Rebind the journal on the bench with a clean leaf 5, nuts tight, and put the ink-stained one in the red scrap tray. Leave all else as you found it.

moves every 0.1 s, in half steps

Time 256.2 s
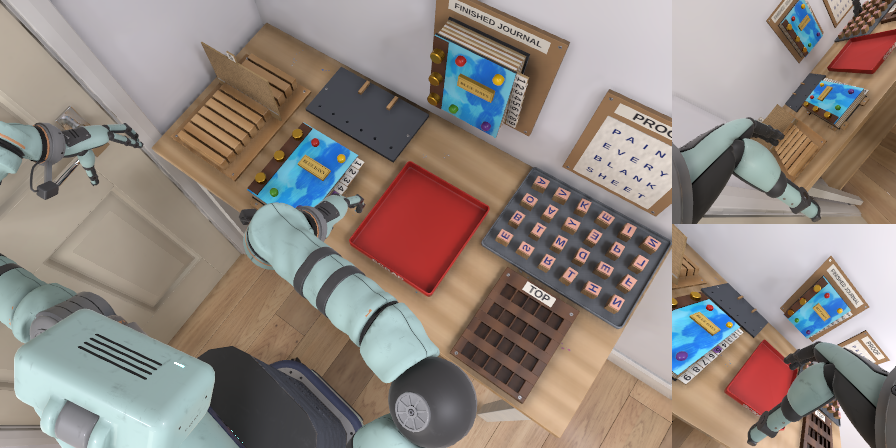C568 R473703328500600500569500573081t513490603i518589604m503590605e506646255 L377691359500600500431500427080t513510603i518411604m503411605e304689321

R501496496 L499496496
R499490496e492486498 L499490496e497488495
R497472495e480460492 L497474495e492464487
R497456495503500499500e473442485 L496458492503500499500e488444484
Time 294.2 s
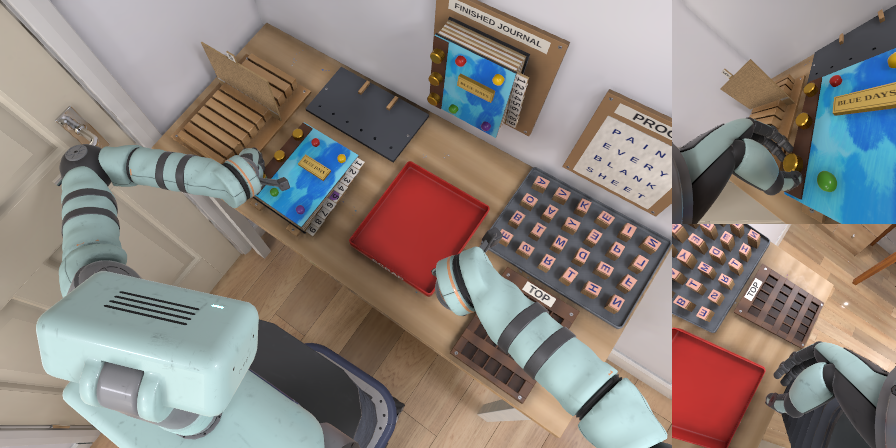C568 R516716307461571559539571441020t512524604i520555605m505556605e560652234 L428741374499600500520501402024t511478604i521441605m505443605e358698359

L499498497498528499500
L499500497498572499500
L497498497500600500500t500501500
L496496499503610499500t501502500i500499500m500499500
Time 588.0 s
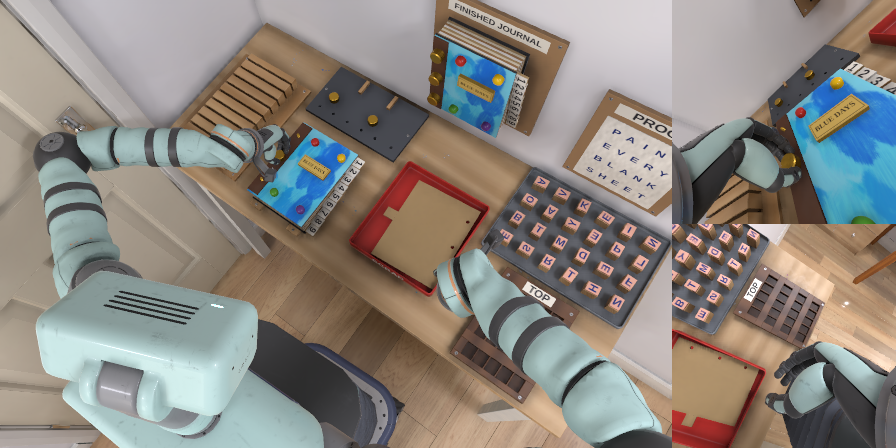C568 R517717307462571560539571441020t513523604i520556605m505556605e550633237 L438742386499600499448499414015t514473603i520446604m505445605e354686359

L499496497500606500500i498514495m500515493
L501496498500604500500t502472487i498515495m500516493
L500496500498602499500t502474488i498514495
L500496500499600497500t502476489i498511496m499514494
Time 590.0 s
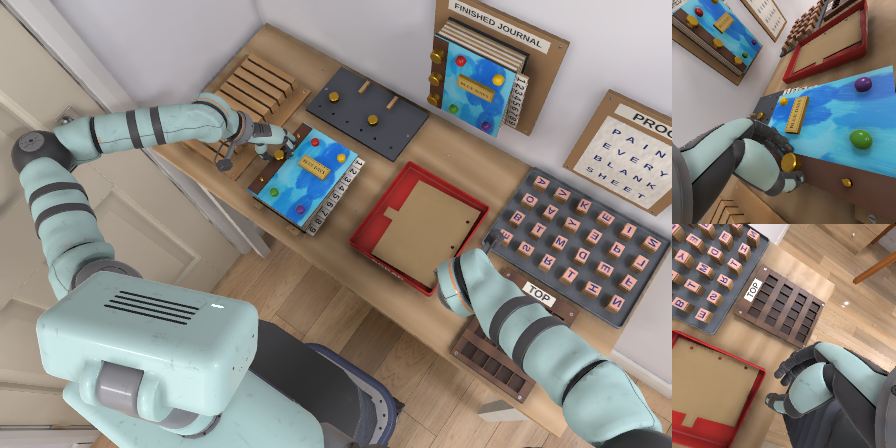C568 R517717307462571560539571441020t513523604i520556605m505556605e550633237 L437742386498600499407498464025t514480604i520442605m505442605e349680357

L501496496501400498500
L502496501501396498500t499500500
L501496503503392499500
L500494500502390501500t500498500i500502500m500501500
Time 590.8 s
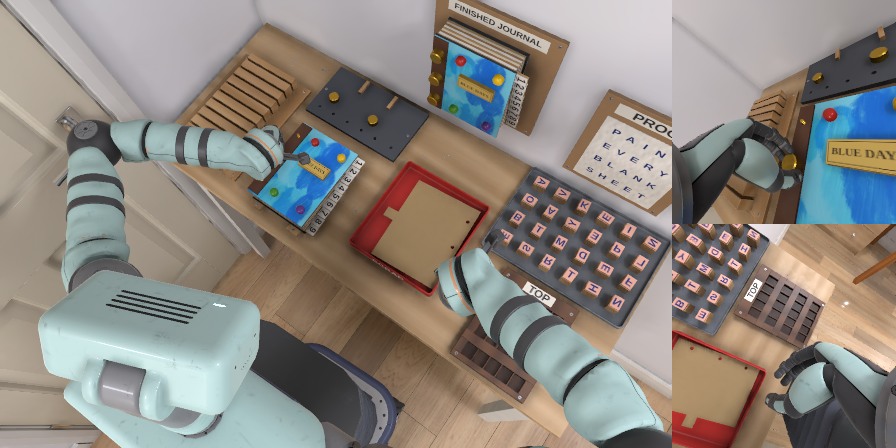C568 R517717307462571559539571441020t513523604i520556605m505556605e550633237 L438742386501600500520500402019t512477605i520445605m505444605e367687365

Lt502480493i498509497m500509496
Lt505467484i497515494m499515493
L498496499500506500500t504470486i498515494
L498496499500542500500i498515495
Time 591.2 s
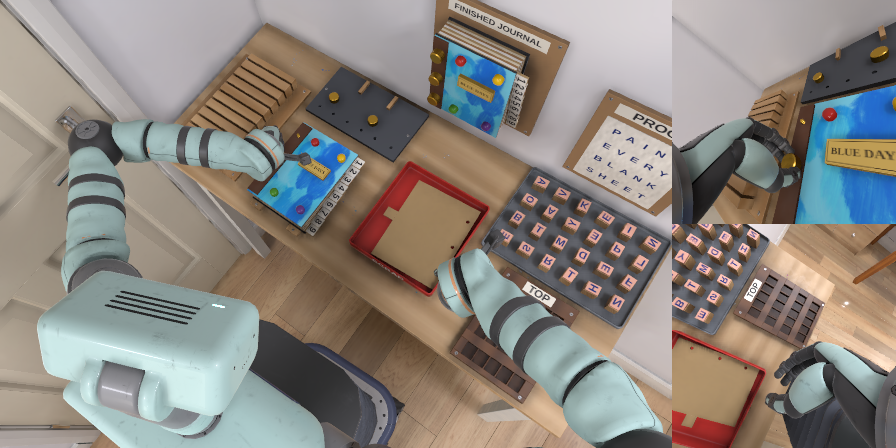C568 R517717307462571560539571441020t513523604i520556605m505556605e550633237 L438742386500600500515500401015t513474604i520446605m504445604e368687365

L498498499497584501500t504473488
L498498499500604500500t503475490i498513496m500512495
L498496499501610498500t502478491i498512496m501511496
L499498497500610500500t502481493i498510497m501509497
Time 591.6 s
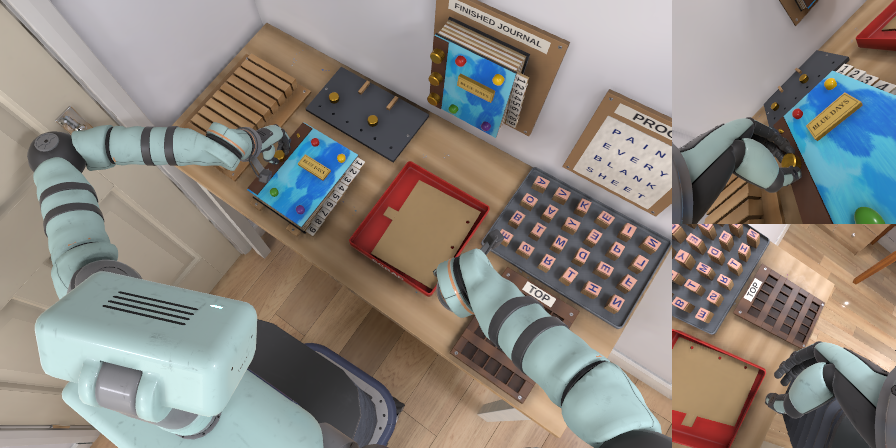C568 R517717307462571560539571441020t513523604i520556605m505556605e550633237 L438742386499600499442499419015t513474604i520446605m505445605e353685359

L499498497500606500500t501485495i499508498m501507498
L501498498498602499500t501487496i499507498m500506498
L500498500501600498500t500488497
L500498500501602498500t500488497i499506498
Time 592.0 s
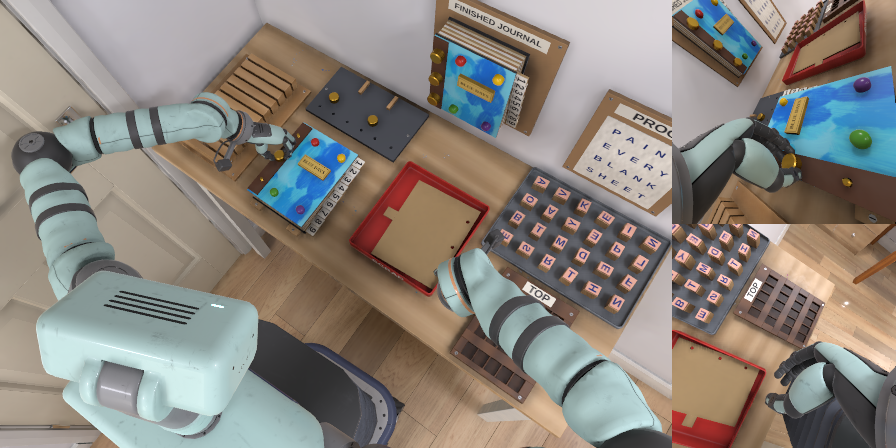C568 R517717307462571560539571441020t513523604i520556605m505556605e550633237 L437742386498600500402498483016t513475604i520446605m505445605e349681357

L501498498499606497500t500488496
L501496498499610497500
L503496499499610497500
L503496497498610499500t501485495i499507498
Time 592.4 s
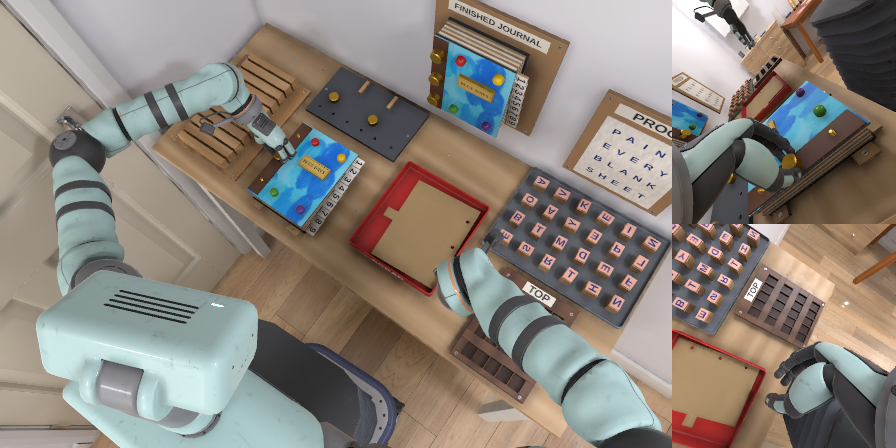C568 R517717307462571560539571441020t513523604i520556605m505556605e550633237 L437742386500600500420500561016t513475604i520446605m505446605e359689361

L501496496500610500500t501482494i499509497m500507497e595512530
L501496496500582500500t500491498i499504499m500504499
L502496494500538500500t500501500i500499500m500499500
L502496494502482501500
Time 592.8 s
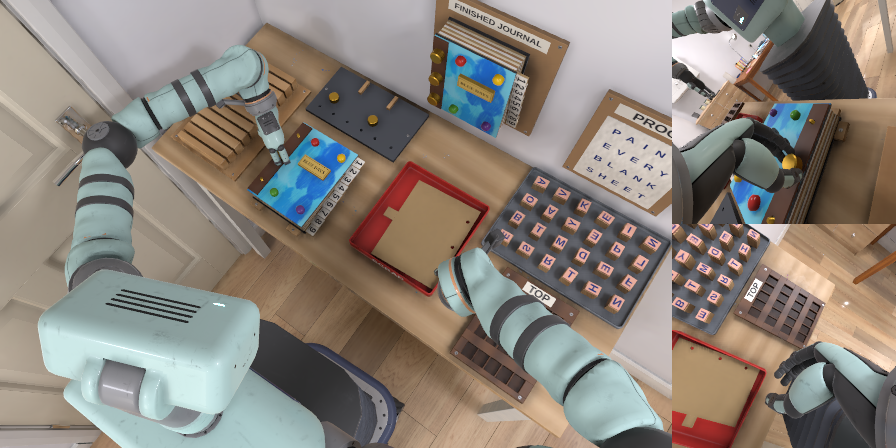C568 R517717307462571559539571441020t513523604i520556605m505556605e550633237 L438742386500600500455500589019t514477605i520446605m505446605e372690366

L499496496501428503500t499501500i500498500m500497500
L499498497500400500500t499501500i500497500m500497500
L499498497501392498500i500497500m500497500
L499496497500390500500t501501499e433462475
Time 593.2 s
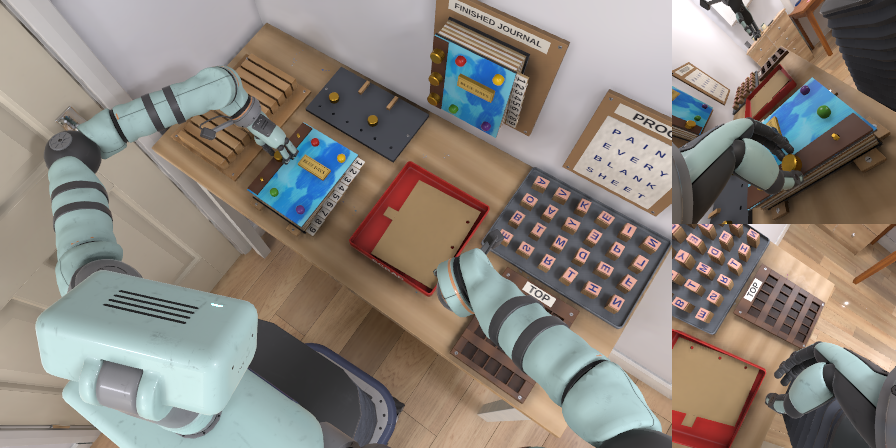C568 R517717307462571560539571441020t513523604i520556605m505556605e550633237 L437742386498600500406498535023t513479605i520443605m505442605e357688361

L500496500500390500500
L501496498501394498500t500501500i500499500
L501496496501400498500
L499498496501404498500i500499500m500499500
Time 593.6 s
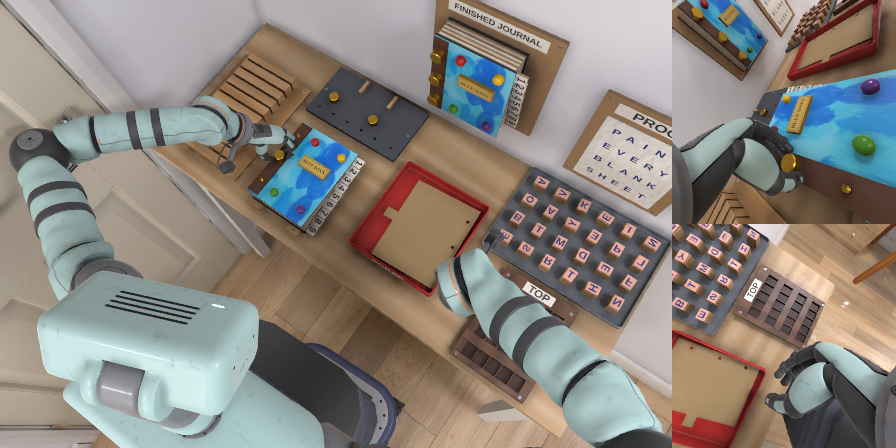C568 R517717307462571560539571441020t513523604i520556605m505556605e550633237 L437742386498600499409498458025t513480604i520442605m505442605e349679357

L501496498500400500500t500501500
L503496499503396499500
L502496501503392499500
L500496500502390501500t500496500i500503500m501503500
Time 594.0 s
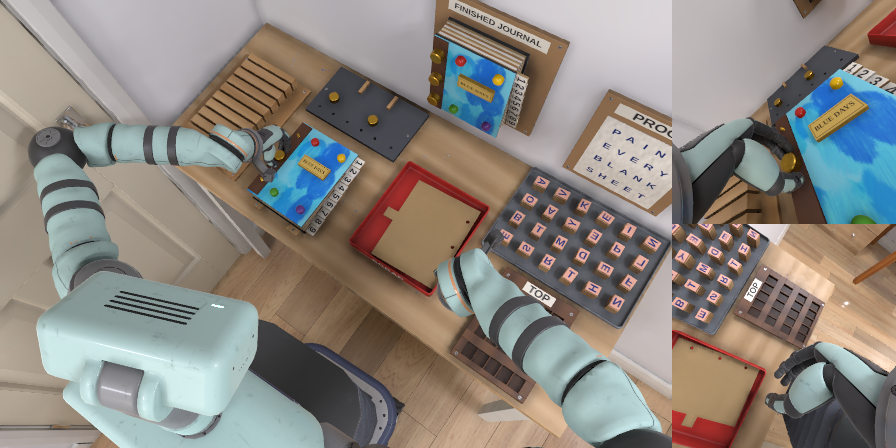C568 R517717307462571560539571441020t513523604i520556605m505556605e550633237 L438742386500600498457499410027t513481604i520441605m505441605e354683360

L500496500501390503500i500504500m501504500
L501494498502418501500t500496500i500504500m500504500
L501496498502502501500
L499498497501576503500t501486496i499506498m499506498
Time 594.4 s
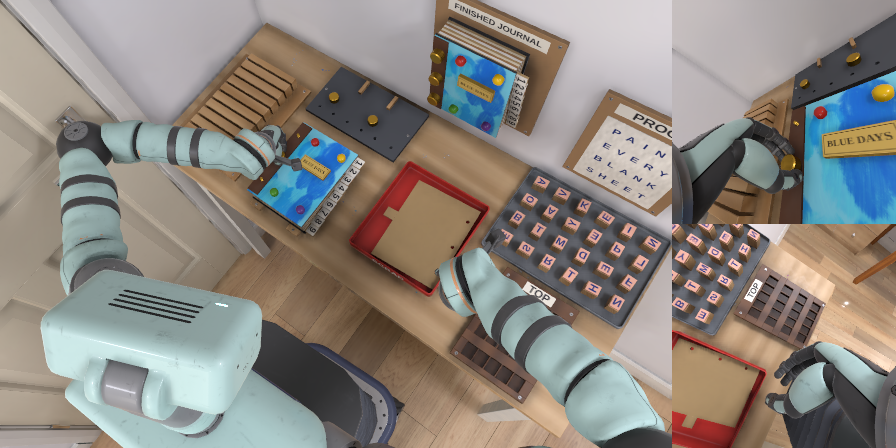C568 R517717307462571559539571441020t513523604i520556605m505556605e550633237 L438742386501600499502499400020t513477604i520445605m505444605e363686364

L495496496499604502500t503471487i498513495m499513494
L497496497500608500500t505463480i497518493m499518491
L498498499500608500500t503468483
L500496500500606500500t503469484
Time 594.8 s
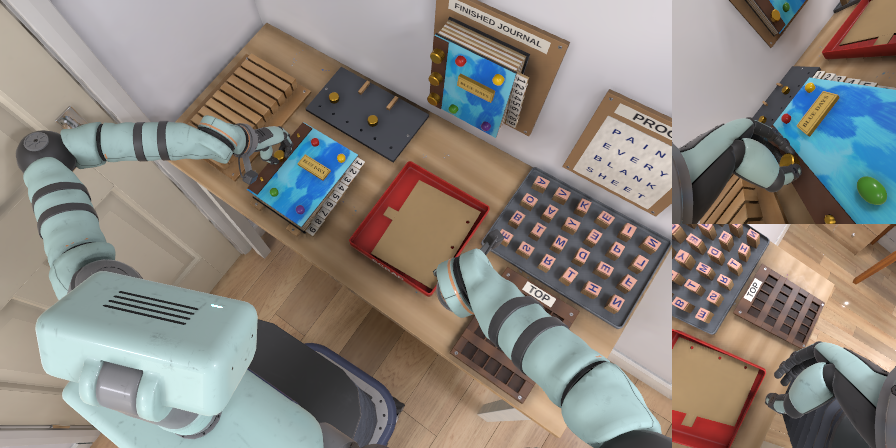C568 R517717307462571560539571441020t513523604i520556605m505556605e550633237 L438742386498600499429498429013t515472603i520447604m502445604e350682358

L499496502499600497500t501472486i497516494m503517492
L499496504499596497500t499476489i498513495m504514494
L499496504501598498500t498479491i498510496m503512495
L501496503501604498500t496482493i499509497m501510496
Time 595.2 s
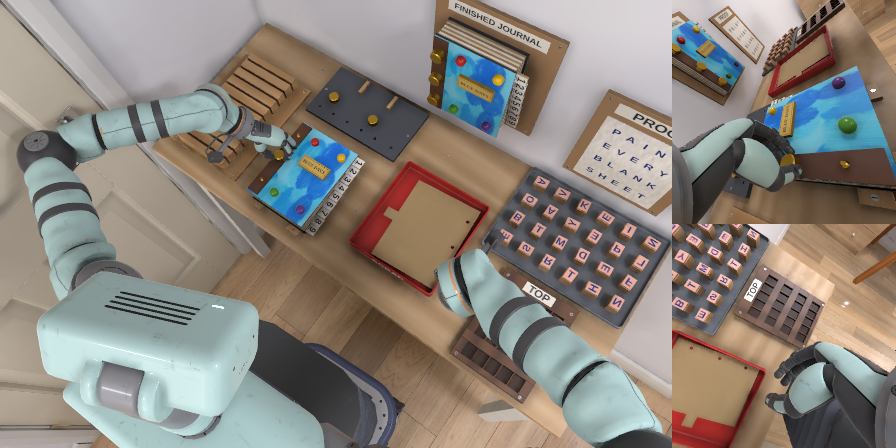C568 R517717307462571560539571441020t513523604i520556605m505556605e550633237 L437742386498600501400498507014t516473604i520447604m505445605e350681358

L502496501499608497500t495485495i499507498m500508497
L503494499498610499500t495486495
L503496499498610499500t495487495i499506498
L504496499498608499500t496489497i499504499m500507498e594512527
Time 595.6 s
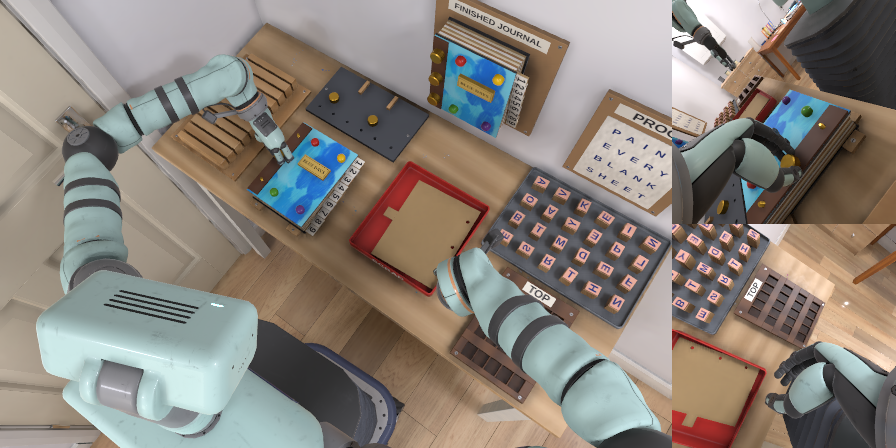C568 R517717307462571559539571441020t513523604i520556605m505556605e550633237 L437742386500600500438500578015t514474604i520448605m505445605e364690364

L505494497500574500500t498495499i499502500m500503499
L505494497500530500500t501500500i500499500m500499500
Lt500501500i500499500
Li500498500m500497500
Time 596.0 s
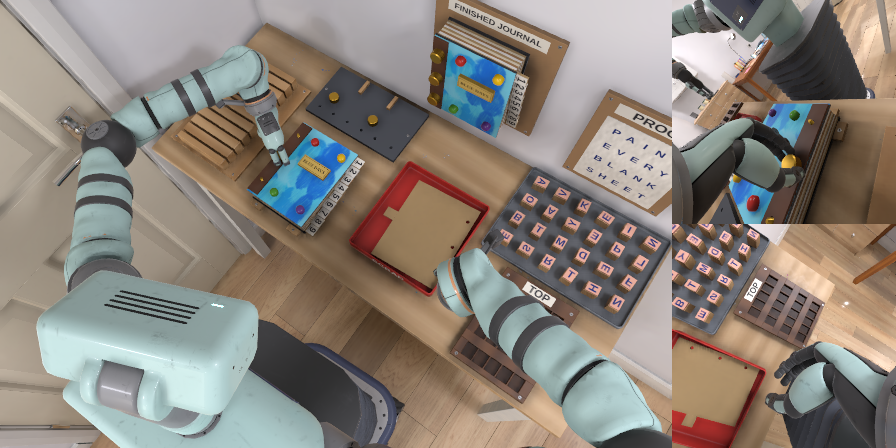C568 R517717307462571560539571441020t513523604i520556605m505556605e550633237 L437742386500600500457500590019t516476604i520446605m505444605e372689366

Lt498501500i500498500m500497500
Lt498502500i500497500m500497500
L501496496500498500500t498502499m500499500
L501496496500464500500i500499500
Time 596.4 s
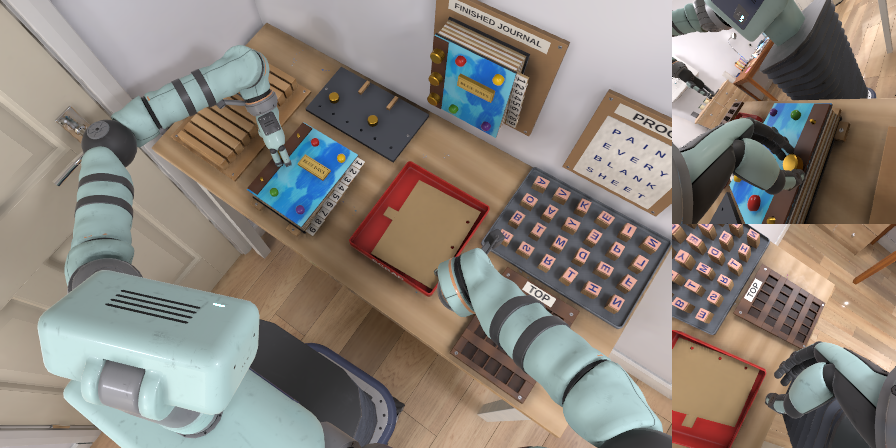C568 R517717307462571560539571441020t513523604i520556605m505556605e550633237 L438742386500600500457500590024t515479604i520443605m505441605e373689366

L499496497500420500500
L497496497500396500500
L497496497501390498500
L498498499503392499500e435462473
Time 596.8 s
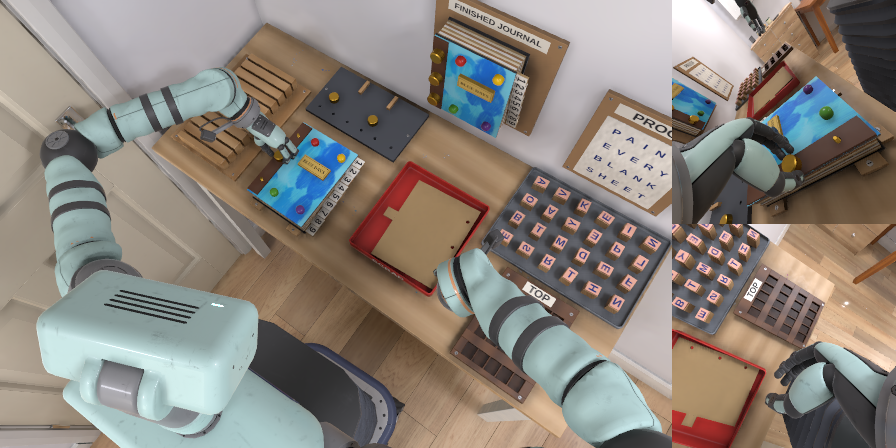C568 R517717307462571560539571441020t513523604i520556605m505556605e550633237 L437742386499600500405499530024t514479603i520443605m505441605e356687361

L500498500502392501500t500501501i500499500
L501496498500396500500t499501501
L502496494501402498500
L502498494501404498500i500499500
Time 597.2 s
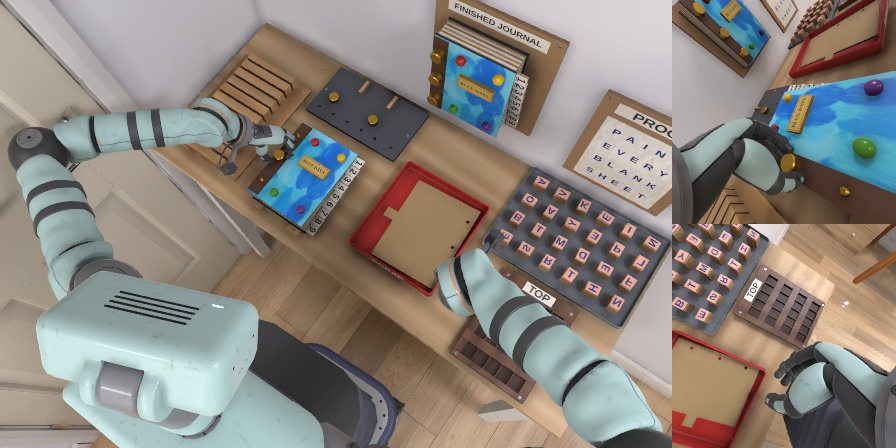C568 R517717307462571560539571441020t513523604i520556605m505556605e550633237 L437742386498600499411498455026t513480604i520442605m505441605e349678357

L501496498501400498500m500499500
L500496500503394499500
L499496502503390499500
L501496503502390501500t500495500i500504500m500504500
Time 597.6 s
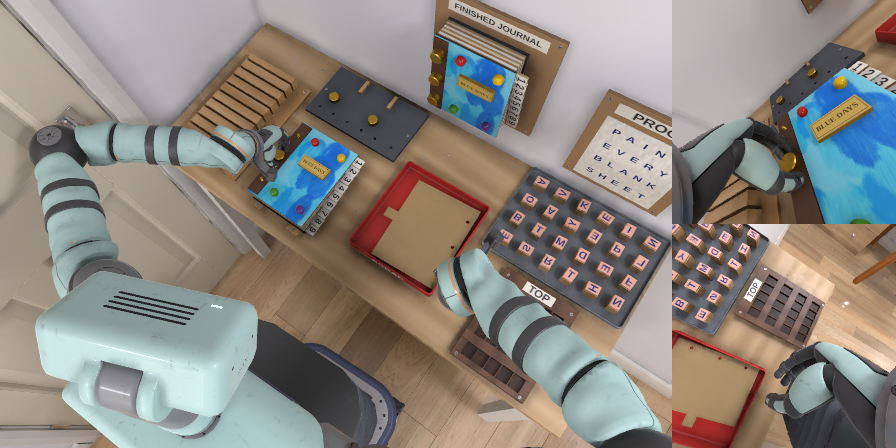C568 R517717307462571560539571441020t513523604i520556605m505556605e550633237 L437742386501600498471499404026t513480604i520442605m505441605e355682360

L501496498501390503500
L501496498501434503500t500495500m500504500
L501496498502520501500i499501500m500501500
L497496497500582500500t501484495i498506498m500507497
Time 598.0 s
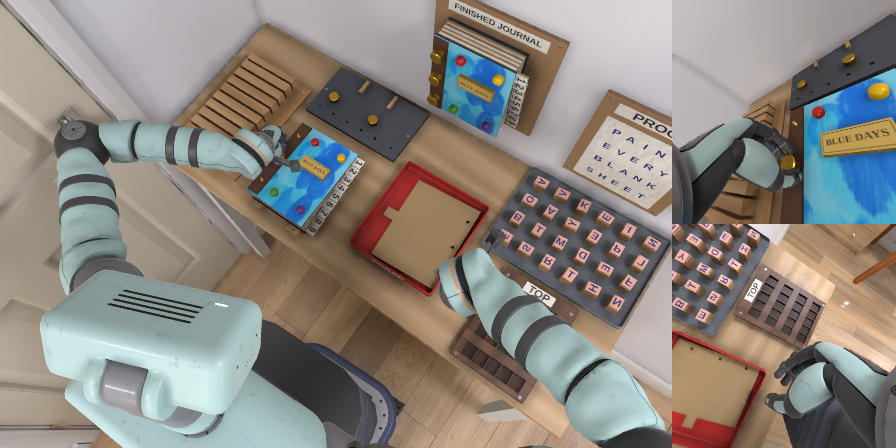C568 R517717307462571560539571441020t513523604i520556605m505556605e550633237 L438742386500600499489499401019t513476605i520445605m505444605e363685363

L494496498500606500500t503472487i498513495m500513494
L496498499500610500500t502469485i498515495m500515493e439468473
L498498499500608500500t500472486i498516494m499516493
L500496500500604500500t499474488i498515495m499516493
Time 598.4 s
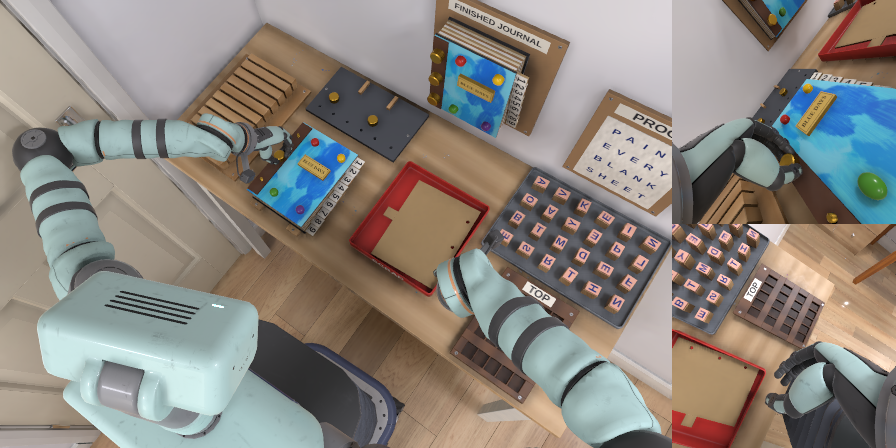C568 R517717307462571560539571441020t513523604i520556605m505556605e550634237 L438742386498600499420498440013t516472603i520447604m504444605e350679358

L500496500501598498500t498476489i498513496m500515494
L499496502501596498500t497478491i498511497m501513495
L499496502501600498500t497481492i498509497m501510496
L502496501499608497500t496484494i499507498m500509497
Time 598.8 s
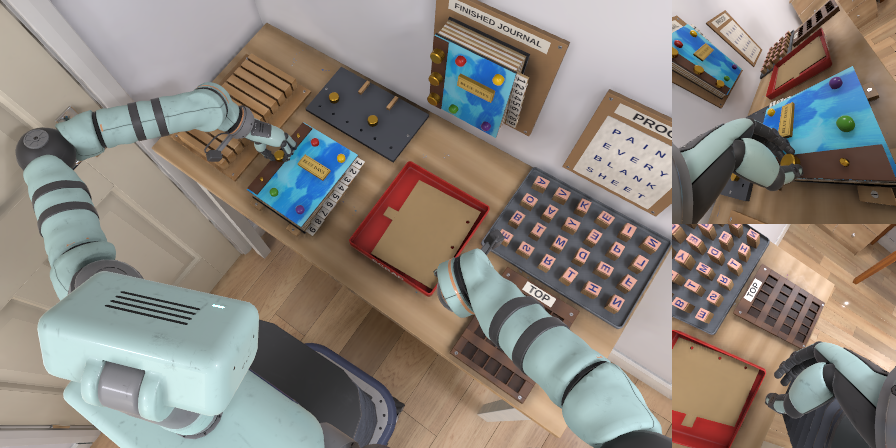C568 R517717307462571560539571441020t513523604i520556605m505556605e550634237 L437742386498600501401498511014t516473604i520447605m505445605e351680358

L502496501498610499500t495487495i499506498m500507497
L503496499498610499500t494489496i499505498m500506498
L505496497499610497500t494490497
L503496497499604497500t495492498i500504499m500505499
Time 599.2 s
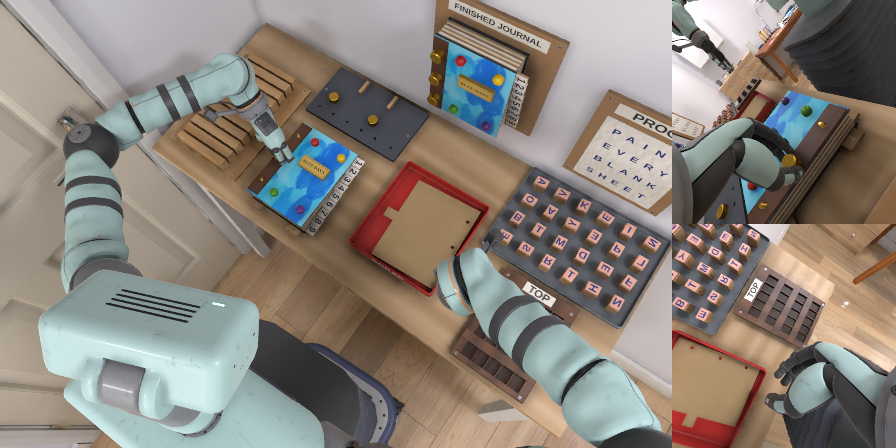C568 R517717307462571559539571441020t513523604i520556605m505556605e550634237 L437742386500600500440500580016t516475604i520446605m505446605e365688364

L503494497500566500500t499496499i500502500m500501500
L503494497500518500500t500499499i500499500m500499500
L501496496500460500500t499501500i500498500m500498500
L501496496500414500500t498501500i500498500m500497500e436486482
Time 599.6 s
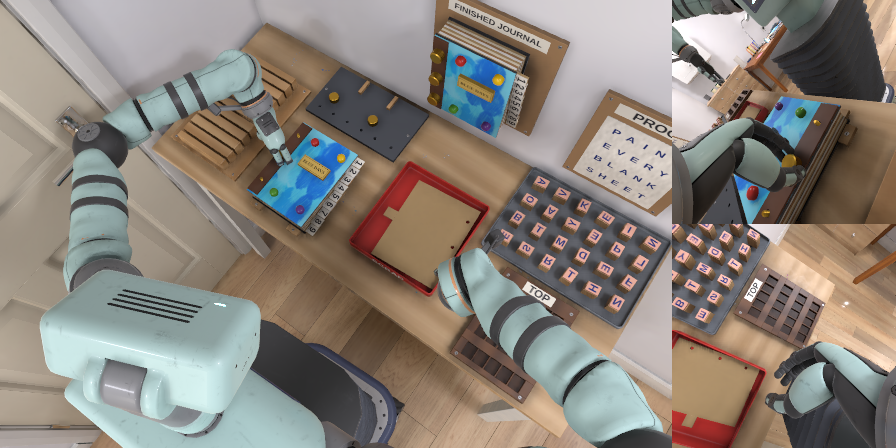C568 R517717307462571559539571441020t513523604i520556605m505556605e550634237 L438742386499600500436499577019t518477604i520445605m505444605e368689365

L501496498500396500500t498501500i500497500m500496500
L499496497500392500500t499501499
L501498498500390500500m500499500
L501498498501392498500t499502500i500499500
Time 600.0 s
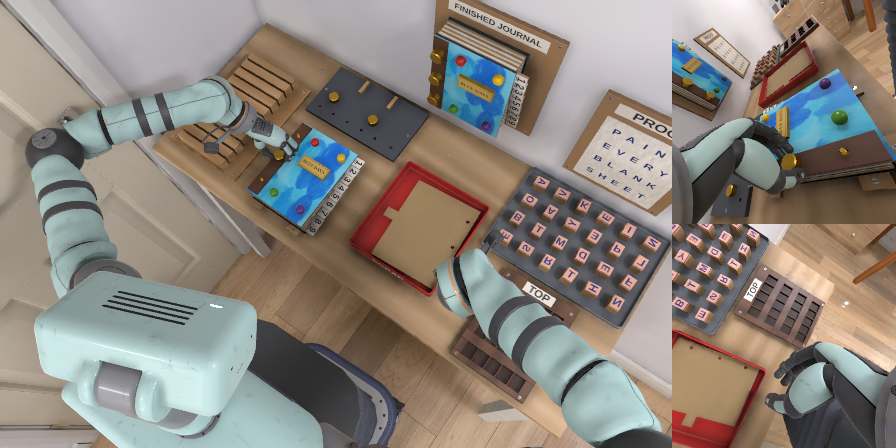C568 R517717307462571560539571441020t513523604i520556605m505556605e550633237 L437742386498600500400498505023t516478604i520443605m505441605e353682359

L501496496501400498500t498502500i500499500
L499496496501406498500
L501496498500408500500t498501500
L501496498500404500500i500499500m500499500
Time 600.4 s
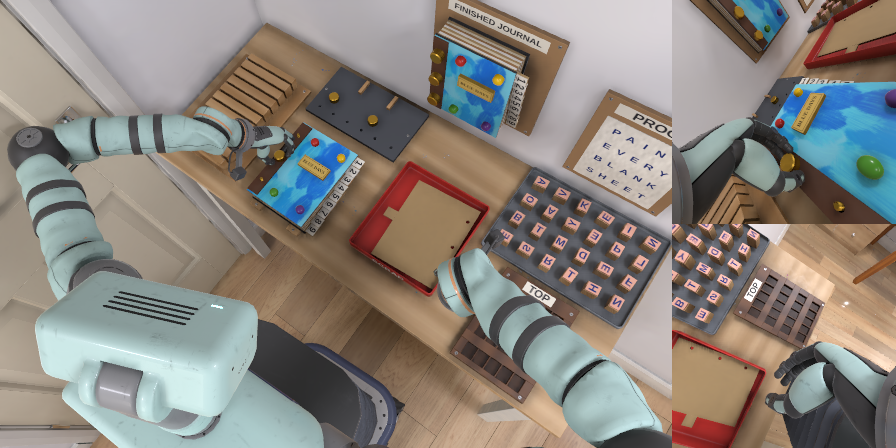C568 R517717307462571560539571441020t513523604i520556605m505556605e550633237 L437742386498600498422498438025t514480604i520442605m505441605e349677357

L502496501503398499500
L502496501503394499500t499501500
L500496500502390501500t499497500i500504500m500504500e571524533
L500496500501390503500
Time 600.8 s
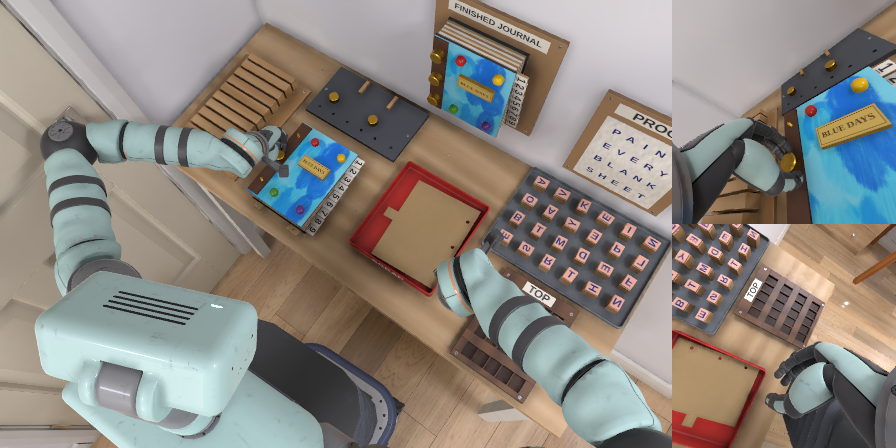C568 R517717307462571560539571441020t513523604i520556605m505556605e550633237 L438742386501600498491499400023t513479604i520443605m505442605e359682362

L500496500503412503500m500504500
L501496498503456503500t500497500i500504500m500504500
L499496497t500502500i500499500m501500500
Lt501487496i499506498m500507497
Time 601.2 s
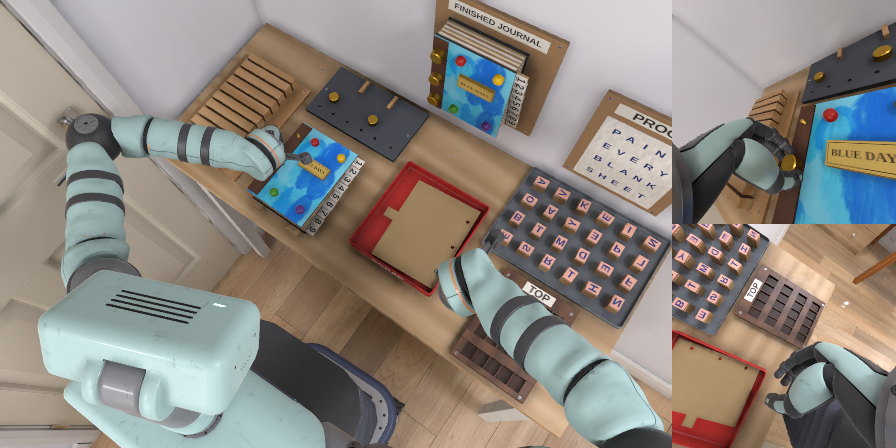C568 R517717307462571560539571441020t513523604i520556605m505556605e550633237 L438742386500600500521500402020t513478604i520445605m505444605e369683366

Lt503472488i498513495m499514493
L499498497498520499500t503470487i498515495m499516493
L499498497498562499500
L496496499500596500500t503470485i498515494m500517492
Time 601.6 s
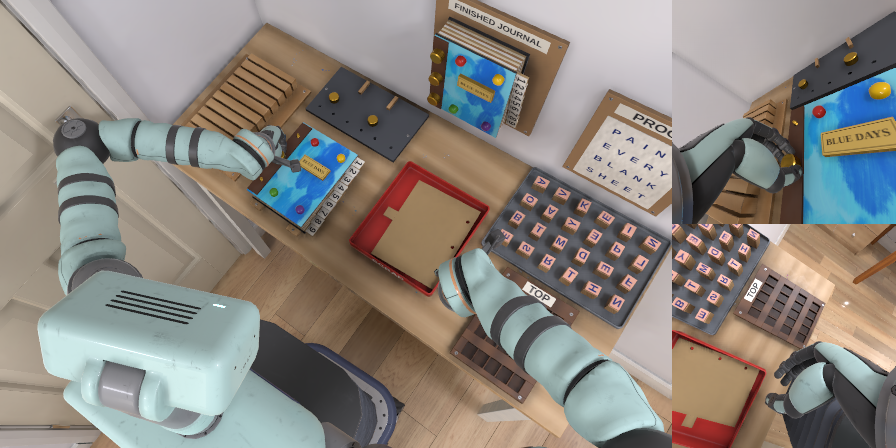C568 R517717307462571560539571441020t513523604i520556605m505556605e550633237 L438742386500600499490499401014t517473603i520447604m504446605e363684364

L497496497500608500500t501469485i497515494
L499498497500610500500t498473487i497514495m500515493e438468472
L499498497500608500500t495478490i497512496m501513494
L499498497498604499500t493482493i499510497m502510496
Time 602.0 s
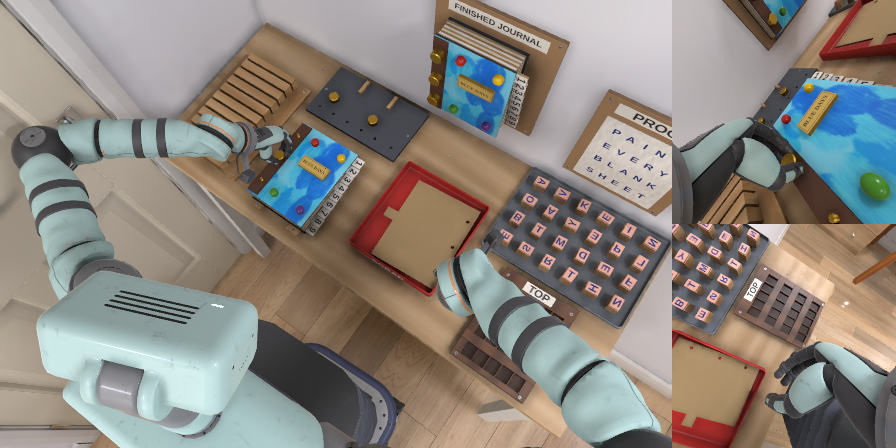C568 R517717307462571559539571441020t513523604i520556605m505556605e550634237 L437742386498600499420498440013t519472603i519446605m503446605e350678358

L501498498499596497500t492485494m502509496
L501498498501592498500t491486495i499509497m501508497
L500496500500598500500t490486495
L501496498500606500500t491487495i499508497m501507497
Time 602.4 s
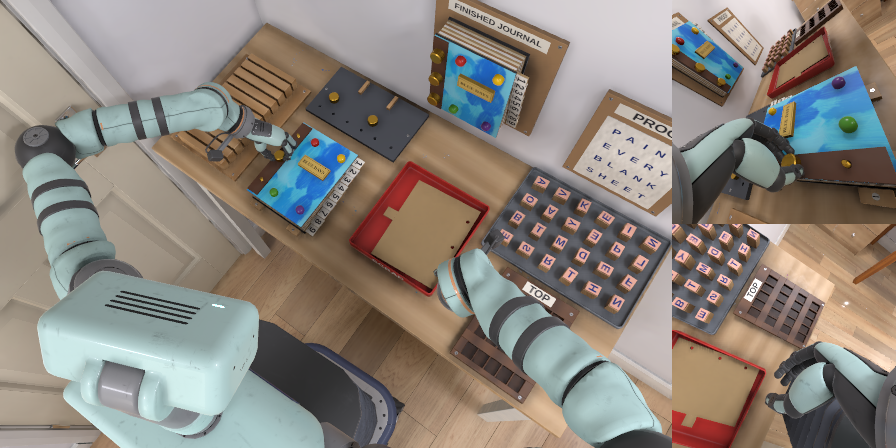C568 R517717307462571560539571441020t513523604i520556605m505556605e550633237 L437742386498600500400498509014t517474604i520447604m504446605e351679358

L501496498501610498500i499507498
L502496501499612497500t490485494m501508497
L503496503498610499500t491482493i499505499m500510496
L503496503500604500500t494485494m499509496
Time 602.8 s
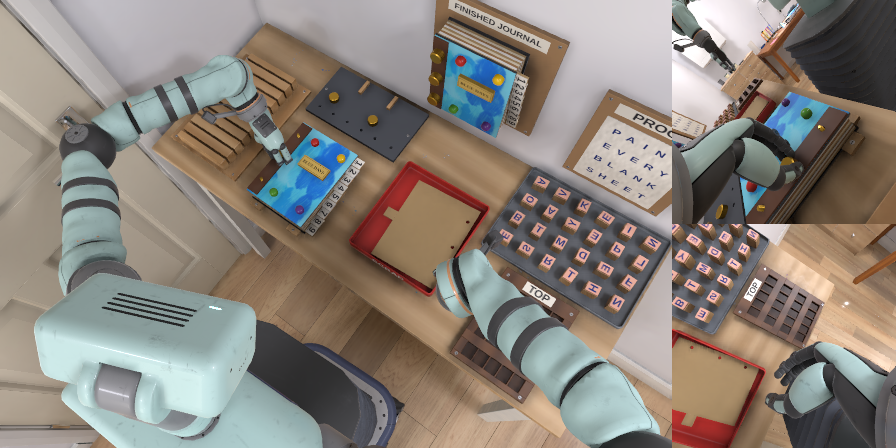C568 R516717307462571560539571441020t513523604i520556605m505556605e550633237 L437742386500600499439501579009t520471603i519451604m506446605e365687364

L505496504502570501500t496495499i500501500m499503499
L508496502502528501500t498504501i500499500m500499500
Lt496506501i500498499m501498500
L504496501501502503500t495506501i500498500m501497500
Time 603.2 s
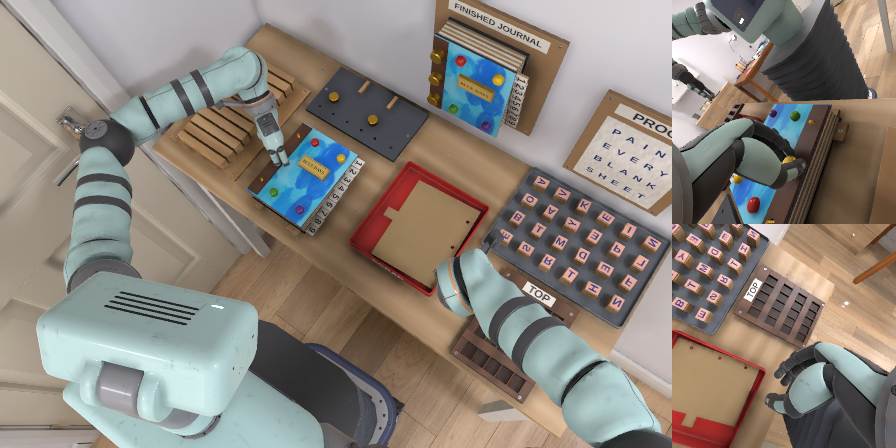C568 R517717307462571560539571441020t513523604i520556605m505556605e550633237 L437742386501600500457501591013t524472603i520448604m506445605e372689366

L502496501t495505501i500497500m500497500
Lt495503500
Lt496501500
Lt494506500i500494500m500495500
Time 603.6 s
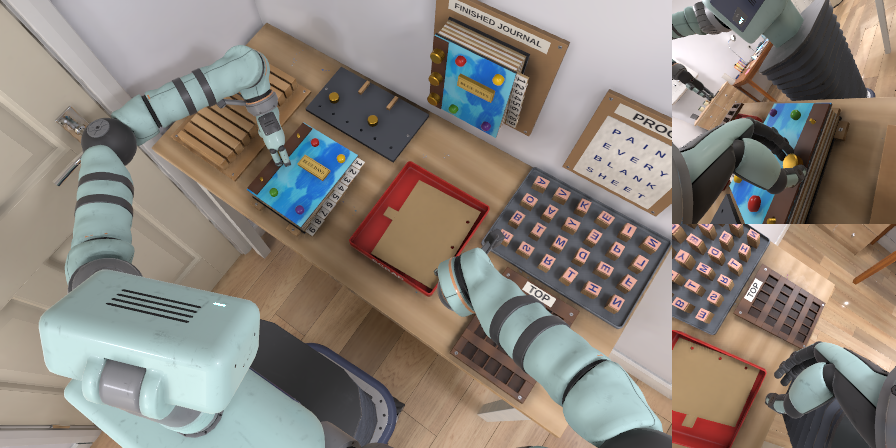C568 R517717307462571560539571441020t513523604i520556605m505556605e550633237 L438742386500600500458500591021t520477603i520445604m505443605e373689366

Lt492508501i500492501
Lt491508501m500496501
L501496498t496504501
L499480497t499500500
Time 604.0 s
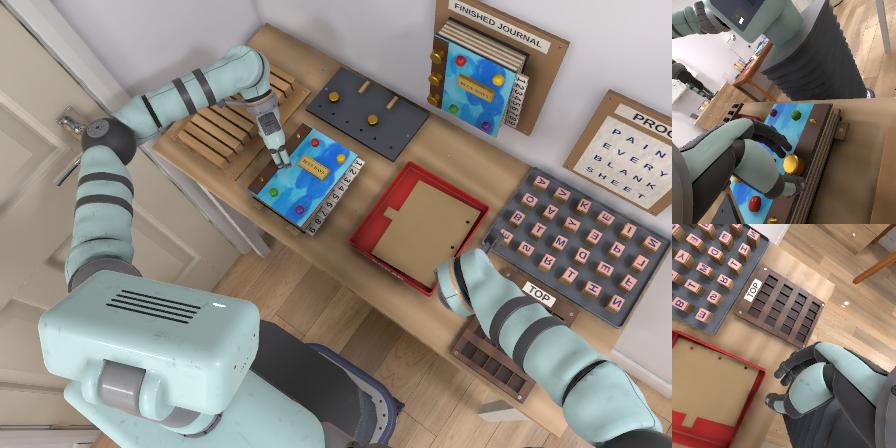C568 R517717307462571560539571441020t513523604i520556605m505556605e550633237 L438742386500600500458500591035t511485604i520438605m506438605e373688366

L500462500500498500500t501499500
L510466514500484500500
L525478529500470500500
L530486537500464500500e525492506
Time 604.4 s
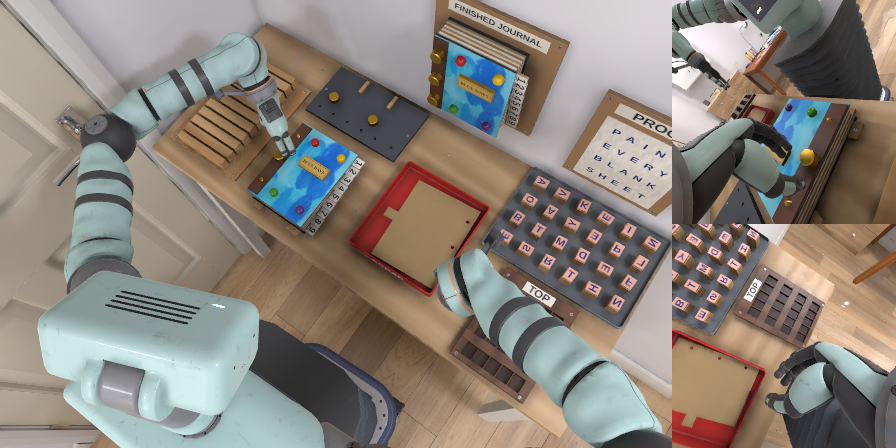C568 R517717307462571560539571441020t513523604i520556605m505556605e550633237 L441736391500600500444500583034t512484604i520438605m506438606e374686367

L530488539502464501500
L530490539502464501500
L530492539501462498500
L527494540503462499500
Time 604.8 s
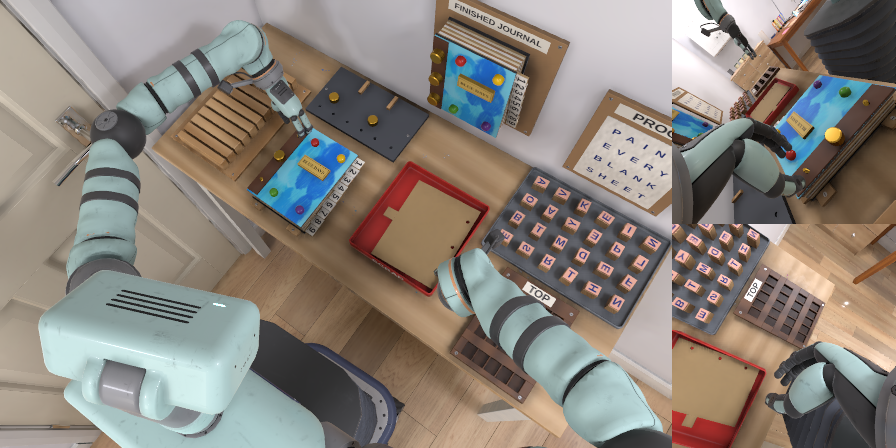C568 R517717307462571560539571441020t513523604i520556605m505556605e550633237 L448735400500600499423500564034t512484604i520438605m506438606e379685368

L528494538502462501500
L530496539502462501500
L530498539503462499500
L527498540503462499500
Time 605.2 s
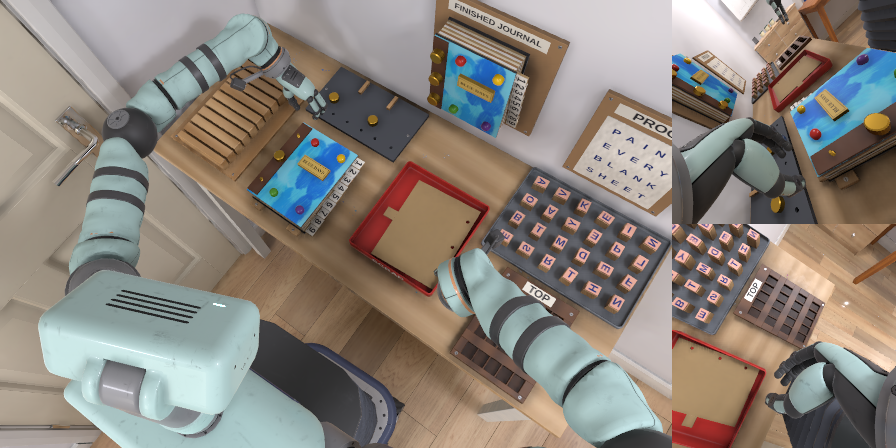C568 R517717307462571560539571441020t513523604i520556605m505556605e550633237 L454734409499600500408500540034t512484604i520438605m506438606e384685368

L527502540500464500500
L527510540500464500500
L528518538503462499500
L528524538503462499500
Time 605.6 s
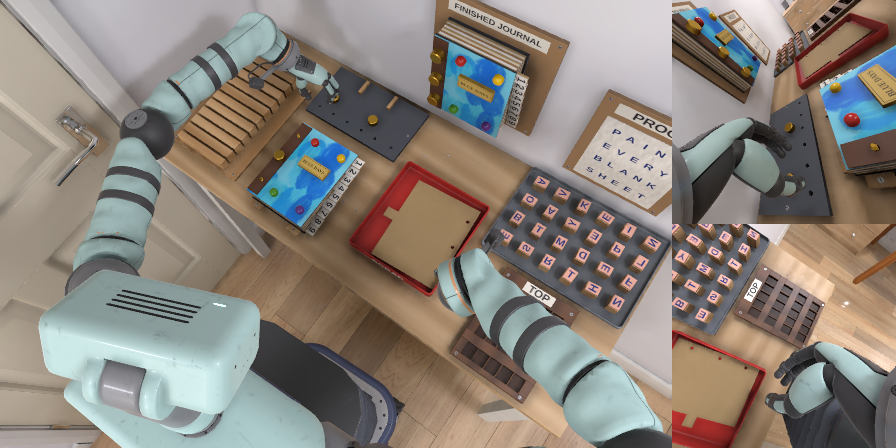C568 R517717307462571560539571441020t513523604i520556605m505556605e550633237 L461738419500600499401500512034t512484604i520438605m506438606e391686368

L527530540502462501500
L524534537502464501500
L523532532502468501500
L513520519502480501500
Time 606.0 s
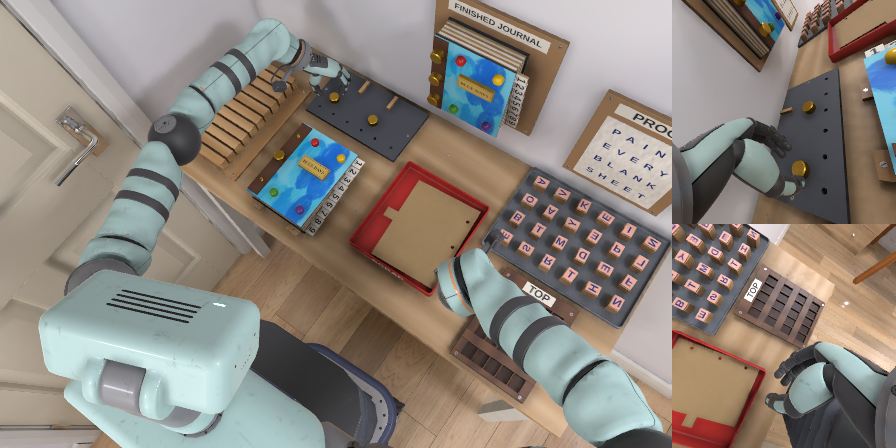C568 R517717307462571560539571441020t513523604i520556605m505556605e550633237 L466745427500600499401499488034t512484604i520438605m506438606e403690367

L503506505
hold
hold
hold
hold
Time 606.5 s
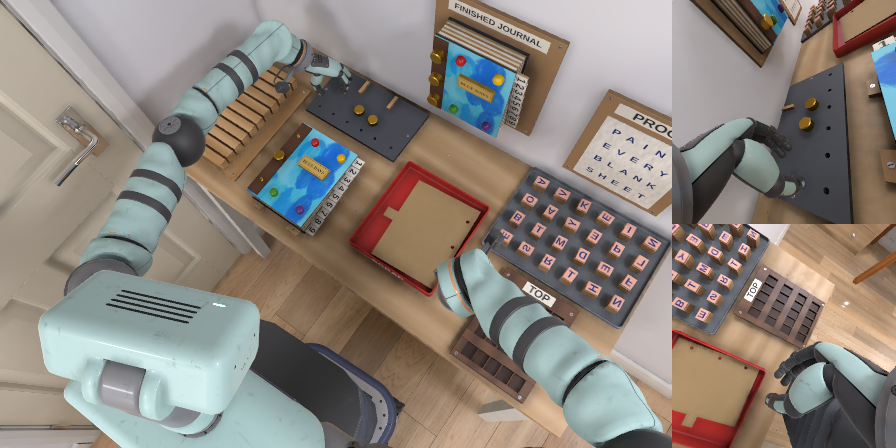C568 R517717307462571560539571441020t513523604i520556605m505556605e550633237 L466746428499600499401499486034t512484604i520438605m506438606e405690366

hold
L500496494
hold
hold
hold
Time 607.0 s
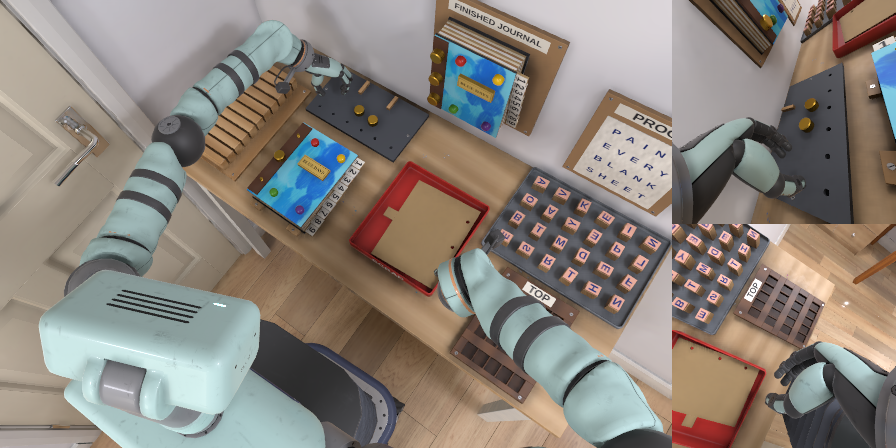C568 R517717307462571560539571441020t513523604i520556605m505556605e550633237 L466746428499600499401499486034t512484604i520438605m506438606e404690366

L526496477
L553496458e509492499
L564496451
L561494454
